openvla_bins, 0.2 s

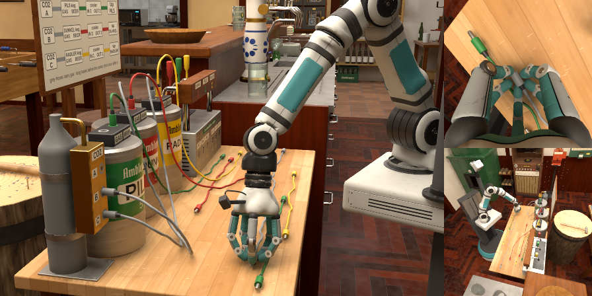R 70 235 1131, -6 100 -2, 19 3 98, 26, tips 0 -25 146, 19 -6 145, 12 15 145, -11 15 145, -18 -6 145. Base. Camera 547, 0 -96 -27

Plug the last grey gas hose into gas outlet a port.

128 127 129 102 126 134 45 128 127 129 129 128 128 128 128 128 128 128 128 128 128 128 128 128 128
